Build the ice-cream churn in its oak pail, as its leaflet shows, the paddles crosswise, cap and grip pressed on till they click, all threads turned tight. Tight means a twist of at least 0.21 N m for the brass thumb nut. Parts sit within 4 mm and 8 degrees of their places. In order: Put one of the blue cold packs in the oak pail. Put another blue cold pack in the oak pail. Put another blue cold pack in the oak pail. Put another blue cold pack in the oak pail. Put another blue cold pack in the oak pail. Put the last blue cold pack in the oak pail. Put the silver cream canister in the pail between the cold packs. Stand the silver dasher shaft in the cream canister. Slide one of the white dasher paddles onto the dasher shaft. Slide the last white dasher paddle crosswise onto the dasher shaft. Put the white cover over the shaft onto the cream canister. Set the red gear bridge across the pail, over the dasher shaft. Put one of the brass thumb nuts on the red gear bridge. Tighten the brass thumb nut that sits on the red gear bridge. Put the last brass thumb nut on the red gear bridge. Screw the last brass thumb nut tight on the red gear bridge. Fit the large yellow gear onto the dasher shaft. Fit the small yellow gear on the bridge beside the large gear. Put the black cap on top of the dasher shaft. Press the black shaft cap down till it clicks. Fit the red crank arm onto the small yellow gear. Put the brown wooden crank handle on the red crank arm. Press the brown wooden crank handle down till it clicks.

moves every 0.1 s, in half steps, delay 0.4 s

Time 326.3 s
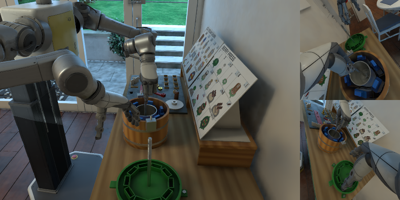C530 R480603383500600500578500563104t509490633i525612635m506613635r489613631e377552343 L503615451499600500479500598000t517460634i518441636m507452568r489453560e501579564

L498504504t503480493
L500504504t503480492
L498506504t503480492
L498506506t503480492
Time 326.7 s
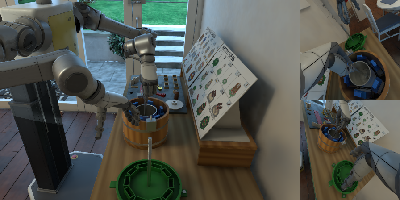C530 R480603383500600500578500563104t509490633i525612635m506613635r489613631e377552343 L503616451499600500479500598000t517460634i518441636m507452568r489453560e500580564

L498506508t503480492
L498506508t503480492
L498506508t503480492
L500504506t503480492
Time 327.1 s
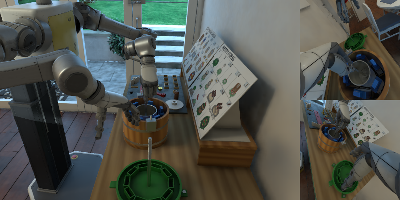C530 R480603383500600500578500563104t509490633i525612635m506613635r489613631e377552343 L503617451499600500479500598000t517460634i518441636m507452568r489453560e500580564

L500502504t503480492
L498500504t503480492
Lt503480493
Lt503480493
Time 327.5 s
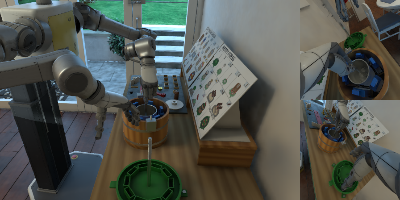C530 R480603383500600500578500563104t509490633i525612635m506613635r489613631e377552343 L503619453499600500479500598000t517460634i518441636m507452568r489453560e500581565

Lt502485495i503516494
Lt501495498i501505498
Lt500500499i499500500
Lt500501500i499499500
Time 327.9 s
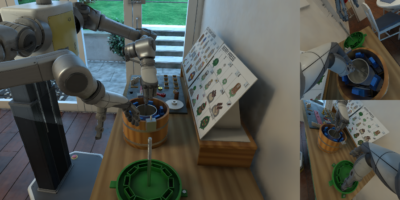C530 R480603383500600500578500563104t509490633i525612635m506613635r489613631e377552343 L503619453499600500479500598000t517460634i518441636m507452568r489453560e500581566

hold
Lt500501500i500499500
Lt500502500i500497500
Lt499505499i499493499m500501503r500501503
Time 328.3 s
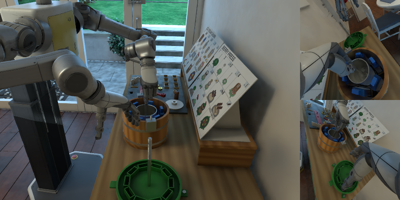C530 R480603383500600500578500563104t509490633i525612635m506613635r489613631e377552343 L503619453499600500479500598000t517462634i517439636m507452568r489453560e500581566

Lt499504500m500500505r500503506
Lt500502500i499496500m500503506r500503507
Lt500499500m500501507r500502507
Li500501500m500499504r500501505
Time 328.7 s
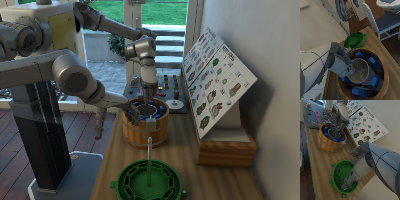C530 R480603383500600500578500563104t509490633i525612635m506613635r489613631e377552343 L503619453499600500479500598003t516464634i517438636m507452568r489453560e500581566

Lt500499500m500499505
Lm500500502r500500502
L498494502m500500502
L498472502m500500502
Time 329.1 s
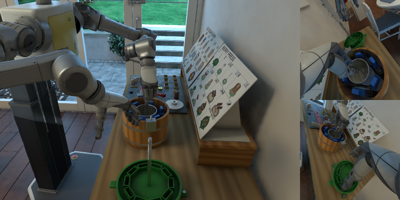C530 R480603383500600500578500563104t509490633i525612635m506613635r489613631e377552343 L503619453499600500479500598007t516466634i516432636m507454576r489456569e500581566

L498448502t500502500i500498500
L498444504
L498452508
L493470526500506500500
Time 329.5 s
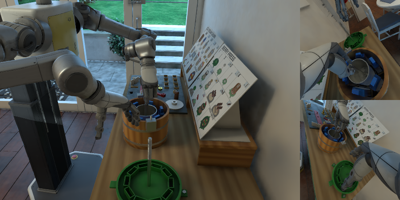C530 R480603383500600500578500563104t509490633i525612635m506613635r489613631e377552343 L503619453499600500479500598006t516466634i517433635m507453579r489457571e500581565

L488486548500512500500
L481502579500520500500
L474510607500526500500
L467516629500532500500
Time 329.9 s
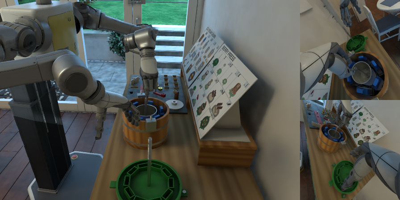C530 R480603383500600500578500563104t509490633i525612635m506613635r489613631e377552343 L503609454499600500479500598009t516467634i517432635m507453580r489457571e502575565

L465518637500536500500
L467526635502536500500
L469536627502532502500
L474562601502526502500
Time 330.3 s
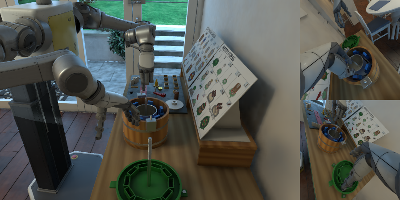C530 R480603383500600500578500563104t509490633i525612635m506613635r489613631e377552343 L499609471500600500495500600009t516467634i517432635m507453580r489457571e499573581

L481590573502518502500
L490610540502510502500
L495612516
L498590504
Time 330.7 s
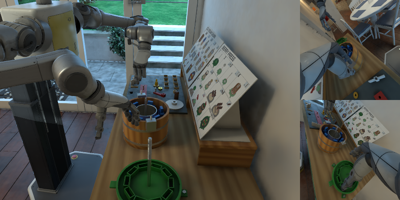C530 R480603383500600500578500563104t509490633i525612635m506613635r489613631e377553343 L492616498501600499518500598009t516467634i517432635m507453580r489457571e488569607

L498562502
L498532502500500498500
hold
hold
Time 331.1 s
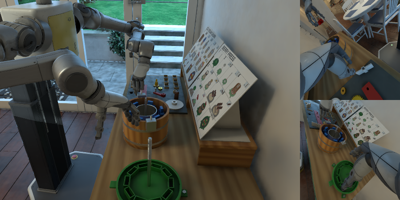C530 R480603383500600500578500563104t509490633i525612635m506613635r489613631e377553343 L490638505499600500525500597009t516467634i517432635m507453581r489457571e480578613

hold
L498518502
L498534502
L498538504
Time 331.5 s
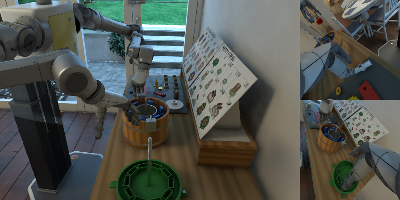C530 R480603383500600500578500563104t509490633i525612635m506613635r489613631e377553343 L490644505500600500525500597009t516467634i517432635m507453581r489457571e478583613

L498528502
L498524502
L498520502
L498510502
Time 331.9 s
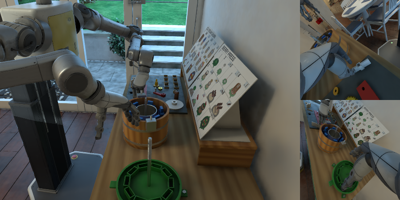C530 R480603383500600500578500563104t509490633i525612635m506613635r489613631e377553343 L490649505500600500525500597009t516467634i517432635m507453581r489457571e478586612

hold
hold
Lt500498500i499501500
Lt501495500i500504500
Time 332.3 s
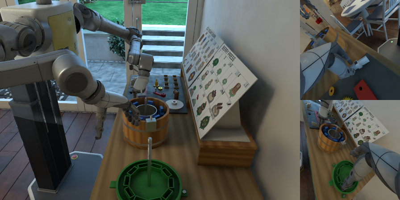C530 R480603383500600500578500563104t509490633i525612635m506613635r489613631e377553343 L490654505500600500525500597009t516467634i517432635m507453581r489457571e476589612

Li500505500
Lt501496500i501505500
Lt501496500i501505500
Li501505500
Lt500496500i500505500
Lt500496500i500505500
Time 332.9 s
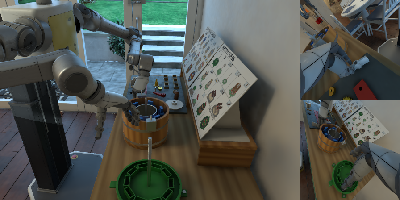C530 R480603383500600500578500563104t509490633i525612635m506613635r489613631e377553343 L490654505500600500525500597003t516463634i517436635m507453580r489457571e476589612

Lt500498499i500503499
Lt501492497i502509496m500500498r500500498
Lt501486494i503515493m500500496r500500497
Lt502483494i503516493r500500497
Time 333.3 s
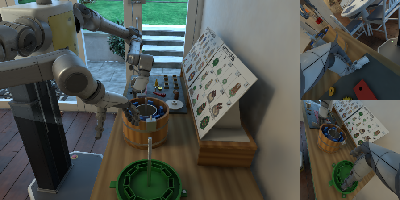C530 R480603383500600500578500563104t509490633i525612635m506613635r489613631e377553343 L490654505500600500525500597000t517460634i517440636m507453580r489457571e476589612

L498500502t501484494m500500497r500500497
Lt501484495m500500497r500500497
Lt501485495m500500497r500500497
Lt501485494m500500497r500500497
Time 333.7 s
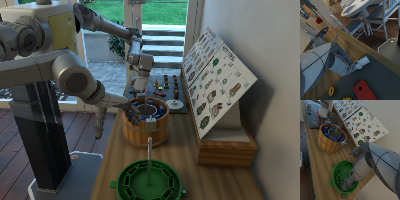C530 R480603383500600500578500563104t509490633i525612635m506613635r489613631e377553343 L490654505500600500525500597000t517459634i518442635m507453578r489457569e476589612

Lt501485494m500500497r500499497
L500494502t501485494m500500497r500499497
L500470502t501485495m500500497r500499497
L498442502t501485495m500500497
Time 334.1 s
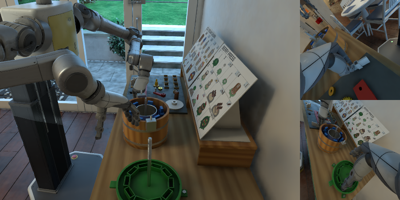C530 R480603383500600500578500563104t509490633i525612635m506613635r489613631e377553343 L490654505500600500525500597000t517459634i518442635m507453574r489457565e476589612

L498408502t501485495m500499497r500499498
L498384500500502500500t501484494
L500370494500506500500t501484494r499498499
L503368482500512502500t501484494
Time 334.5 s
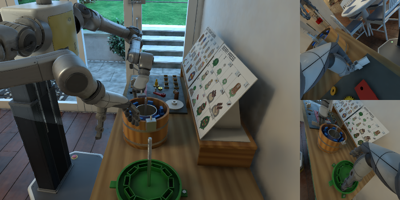C530 R480603383500600500578500563104t509490633i525612635m506613635r489613631e377553343 L491650505500600500525500597000t517459634i518442635m507453571r489455562e477588612

L508384456500526502500t501484494
L515404429500542502500t501484494
L522430405500554502500t501484494
L524448393500562500500t501484494
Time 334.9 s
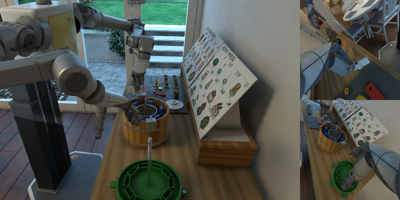C530 R480603383500600500578500563104t509490633i525612635m506613635r489613631e377553343 L491626504501600500527500596000t517459634i518442635m507452568r489454560e481575613

L522458389500564500500t501484494
L522460389500566500500t501484494
L522462391500564500500t501484494
L522462393500562498500t501484494
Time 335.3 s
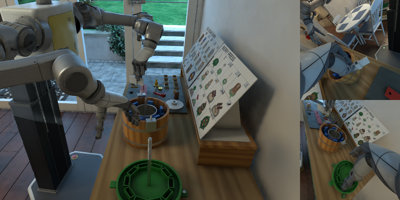C530 R480603383500600500578500563104t509490633i525612635m506613635r489613631e378552343 L495608488500600500556500583000t517459634i518442635m507452568r488453560e495563597

L520466405500556498500t501484494e500460338
L517474421500548498500t501484494
L512498446498534498500t501484494
L507522468498520498500t501484494
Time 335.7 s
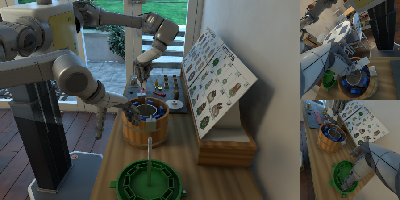C530 R480603383500600500578500563104t509490633i525612635m506613635r489613631e377552343 L500600464499600500588501548000t517459634i518442635m507452568r488453560e505559562

L504540488t501484494
L502542500500502498500t501484494
L500528504t501484494
Lt501484494
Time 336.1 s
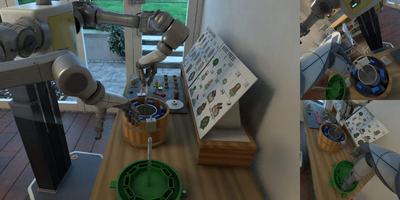C530 R480603382500600500578500563104t509490633i525612635m506613635r489613631e377552343 L503598449499600500598501519000t517459634i518442635m507452568r488453560e504553534

Lt501484494
Lt501484494
Lt501484494
L498500504502498502500t501484494
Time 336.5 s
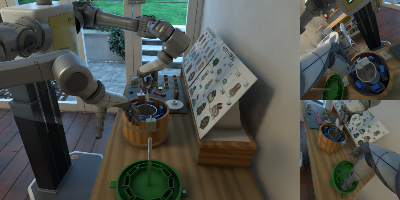C530 R480603383500600500578500563104t509490633i525612635m506613635r489613631e377552343 L504605448500600500599500517000t517459634i518442635m507452568r488453560e503558530

L498500502504494504500t501484494
L498500500506492506500t501484494
L496500500506494508500t501484494
L496504502t501484494i502515494
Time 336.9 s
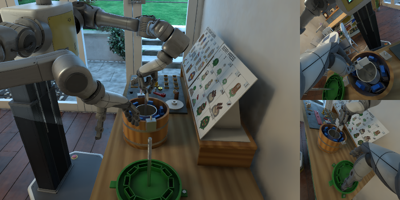C530 R480603383500600500578500563104t509490633i525612635m506613635r489613631e377553343 L504605448500600500599500517000t517459634i518442635m507452568r488453560e503558530

L498506504t501484494
L498506504t502484494
L498506504t502484494
L498506502t501484494
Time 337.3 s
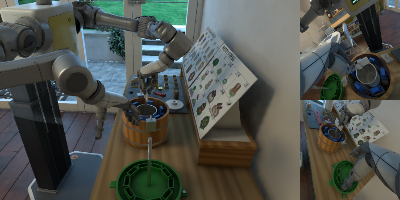C530 R480603383500600500578500563104t509490633i525612635m506613635r489613631e377553343 L503605447495600504598504521000t517459634i518442635m507452568r488453560e502558529

L498506502t501484494
L498506502t501484494
L498506504t501484494
L498506504t501484494
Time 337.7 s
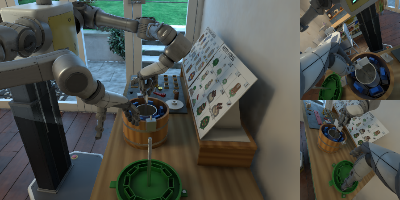C530 R480603383500600500578500563104t509490633i525612635m506613635r489613631e377553343 L503607448495600504598504521000t517459634i518442635m507452568r488453560e502559528

L498506502t501484494
L498508502t501484494
L498508502t501484494
L498506504t501484494
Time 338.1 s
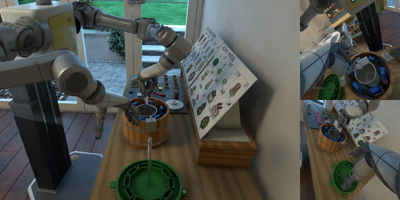C530 R480603383500600500578500563104t509490633i525612635m506613635r489613631e377553343 L503609448495600504598504521000t517459634i518442635m507452568r488453560e502560528

L498504504t501484494
L498502504t501484494
L498500502t501484494
Lt501484494
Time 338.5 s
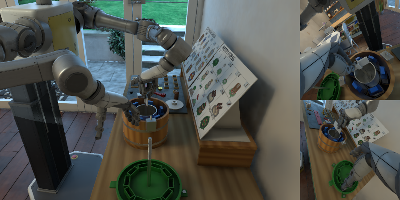C530 R480603383500600500578500563104t509490633i525612635m506613635r489613631e377553343 L503611447495600504598504521000t517459634i518442635m507452568r488453560e502561528

Lt501484494
L498502502t501484494
L496518502502502500500t501484494e494502488
L496536504502504500500t501484494
L498552502t501484494
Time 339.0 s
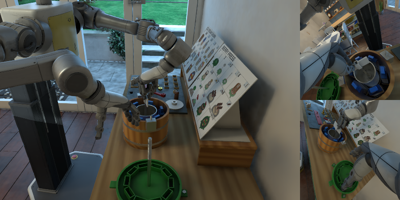C530 R480603383500600500578500563104t509490633i525612635m506613635r489613631e377553343 L503612447495600504598504521000t517459634i518442635m507452568r488453560e502562528

L498562502t501484494
L498566502t501484494
L498564504t501484494
L498554504t501484494
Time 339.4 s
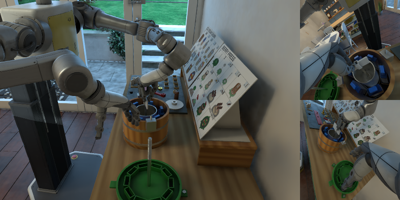C530 R480603383500600500578500563104t509490633i525612635m506613635r489613631e377552343 L503616447495600505598504520000t517459634i518442635m507452568r488453560e501563527

L498540502t501484494e491516486
L498522502t501484494e494504488
Lt501484494
Lt501484494
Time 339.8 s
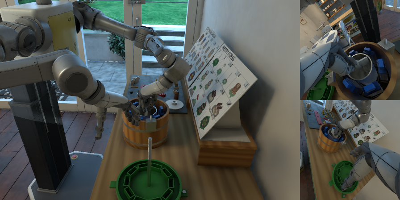C530 R480603383500600500578500563104t509490633i525612635m506613635r489613631e377552343 L503629447494600505598505520000t517459634i518442635m507452568r488453560e499571525

Lt501484494
Lt501484494
Lt501484494e492520492
Lt501484494e484542489
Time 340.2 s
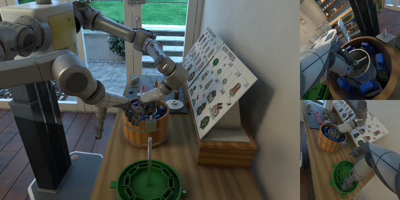C530 R480603383500600500578500563104t509490633i525612635m506613635r489613631e377552343 L503635447494600505598504519000t517459634i518442635m507452568r488453560e498573524

Lt501484494e478552487
Lt501484494e477548483
Lt501484494
Lt501484494
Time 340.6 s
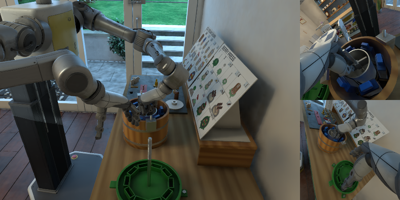C530 R480603383500600500578500563104t509490633i525612635m506613635r489613631e377552343 L503635447495600505598504519000t517459634i518442635m507452568r488453560e497574525

Lt501484494
Lt501484494
Lt500484494
Lt500488496i502511496
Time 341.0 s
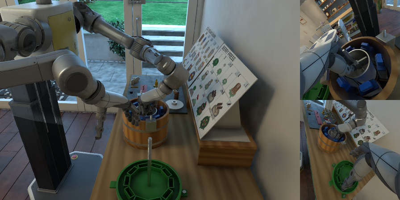C530 R480603383500600500578500563104t509490633i525612635m506613635r489613631e377552343 L503635447494600505598505520000t517459634i518442635m507452568r488453560e494584524

Lt500496499i501504499
Lt500501500i500499500e502490494
hold
Lt500501500
Li500499500
Lt500503500i500497500
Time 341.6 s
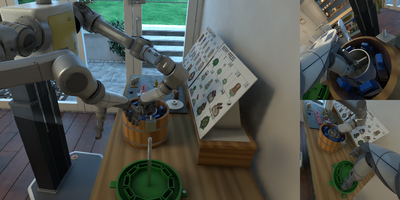C530 R480603383500600500578500563104t509490633i525612635m506613635r489613631e377552343 L503635447495600505598504520000t517459634i518441635m507452568r488453560e494584524

Li499496499
Li499497500m500500501
Li499497500m500501505r500502505
Lt500501500m500501504r500501505
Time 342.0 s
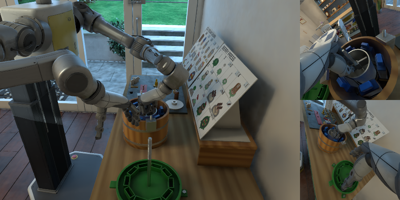C530 R480603383500600500578500563104t509490633i525612635m506613635r489613631e377552343 L503635448495600505598504520000t517461634i518440635m507452568r488453560e494583524

Lm500501508r501501506
Li500499500r501501506e504486494
Lm500500505
L498492504r500502504e510478492
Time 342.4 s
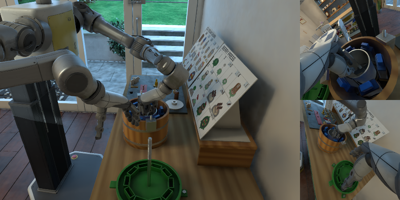C530 R480603383500600500578500563104t509490633i525612635m506613635r489613631e377552343 L503635447495600505598504520003t516463634i517436635m507452570r488454561e494583524

L498472504m500500502e516462499
L500442504t499503500i499498500m499500502e520448503
L498410502i499497500r500500501e522432503
L496392504m500500501e524416505
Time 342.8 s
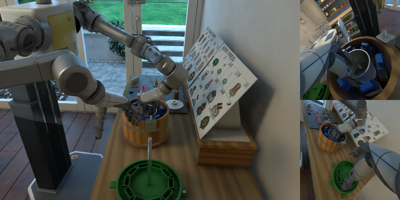C530 R480603383500600500578500563104t509490633i525612635m506613635r489613631e377552343 L503635447495600505598504519004t516464634i517434635m507453577r489456569e495581524

L495392514500496502500e521426519
L495410530500488502500t500501500i500499500e520450539
L492444558502474502500
L489478584502462502500
